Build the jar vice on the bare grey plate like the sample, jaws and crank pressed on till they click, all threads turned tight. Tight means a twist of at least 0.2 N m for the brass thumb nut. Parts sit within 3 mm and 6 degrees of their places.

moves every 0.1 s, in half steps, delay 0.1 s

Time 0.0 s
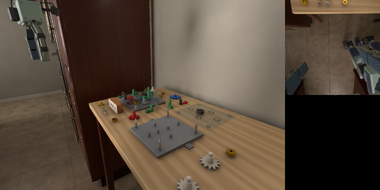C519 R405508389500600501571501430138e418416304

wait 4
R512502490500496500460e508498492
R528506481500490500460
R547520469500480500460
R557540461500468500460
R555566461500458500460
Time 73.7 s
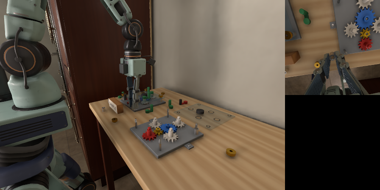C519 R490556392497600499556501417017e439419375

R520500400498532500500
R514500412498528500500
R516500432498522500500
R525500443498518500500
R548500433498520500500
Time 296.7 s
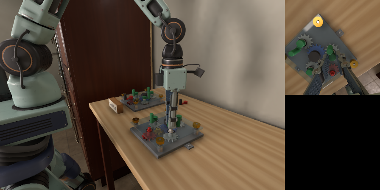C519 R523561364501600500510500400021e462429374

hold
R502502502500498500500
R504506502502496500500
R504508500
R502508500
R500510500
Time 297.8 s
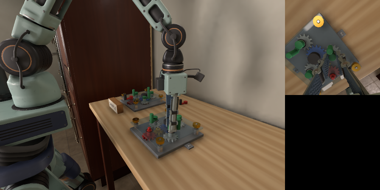C519 R524565364501600501511501401021e464431374

hold
R500504500
R500508500498500500500
R500510500
R500514500
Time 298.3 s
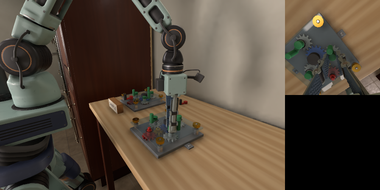C519 R524565364501600500511500401021e464431374

R500518500
R500522500
hold
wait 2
R498510500
R498502500
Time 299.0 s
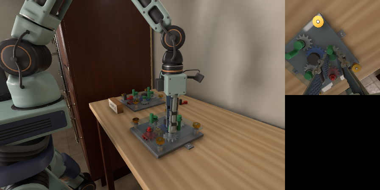C519 R524565364501600500511500401021e465431374

R498500500
R498500500500500500512
hold
hold
hold
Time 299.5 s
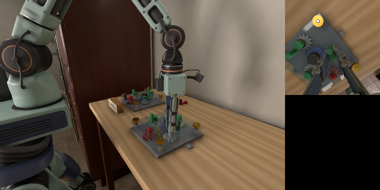C519 R523565364501600500511500401027e464431374

R500498500
R502490500
R502482500
R502480500
R500484500
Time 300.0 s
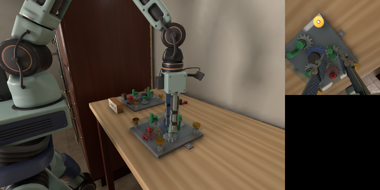C519 R524563364501600500511500401033e463430374

R500492500
hold
R500500500500500500467
R500500500
hold
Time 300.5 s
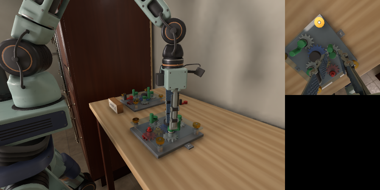C519 R524561364501600500511500401033e462429374

hold
hold
hold
R500502500
R500508500
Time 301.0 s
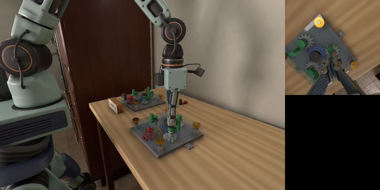C519 R524561364501600500511500401000e462429374

R500512500
R500512500
R500512500
R500512500
R500516500
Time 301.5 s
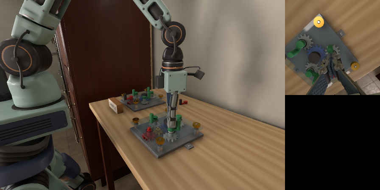C519 R524563364501600500511500401000e463430374

R500520500
R500524500
R500528500
R500532500
hold
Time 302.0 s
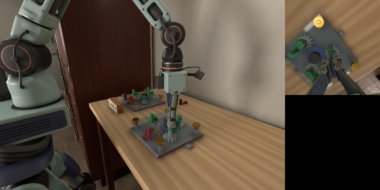C519 R524563364501600500511500401000e464430374

hold
hold
R500500500500500500540
R502468506500498500540
R511440526500498498540
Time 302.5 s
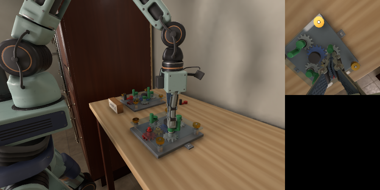C519 R524562364501600500511500401000e463430374

R523432553500496498540
R538454583498492500533
R548476605498490502500
R549492615500490500500
R549498617502490500500
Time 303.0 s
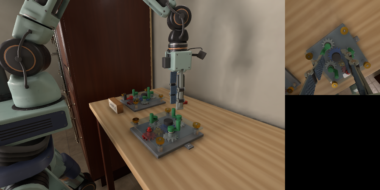C519 R532550385501600499518499402050e459429380

R549502617502490500500
R551502617500488498500
R549502615500488498500
R549502615500488498500
R551502615502488498500
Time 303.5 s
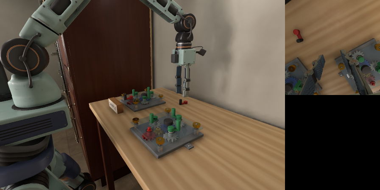C519 R546550417501600499528499404050e469439393

R549504615502490500500
R547514613502490500500
R546528605500492498500
R534544577502494498500
R521556547502494498500
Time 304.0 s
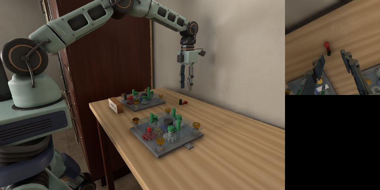C519 R558554446500600499536499407050e480461407

R512550520
R506532506
R502514500
hold
hold
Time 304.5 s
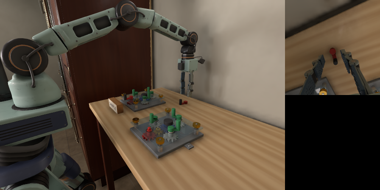C519 R560563450501600500538500408050e484472411

hold
R502516500500498500488
R502532500
R502546500
R500546500
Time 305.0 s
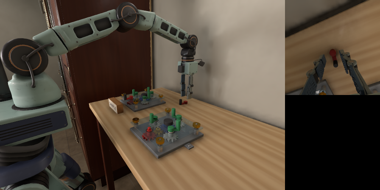C519 R560568451501600500539500408038e484473411

R500538500
R500526500
R500512500
hold
hold
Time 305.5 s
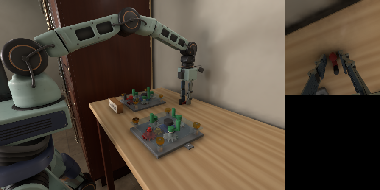C519 R560575451501600500539500408038e486478412

R500500500500500500474
hold
hold
hold
hold
hold
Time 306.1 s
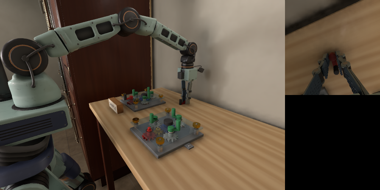C519 R560575451501600500539500408022e486478412

hold
hold
R500484500
R500466500
R500438500
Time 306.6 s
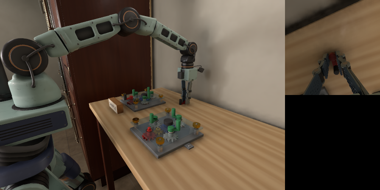C519 R560574451501600500539500408021e485477412

R498418498500498500500
R490414486
R479426467500498500500
R461446439500496502500
R444466415498496502500
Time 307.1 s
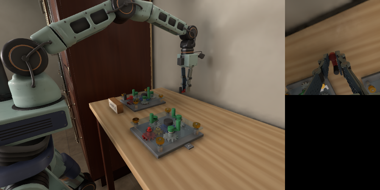C519 R558555447502600501540500408021e481463408

R436484402498496502500e447406459
R434494402500496502500e449422459
R432500402500496502500e453432453
R430500398498496502500
R432500400498496502500
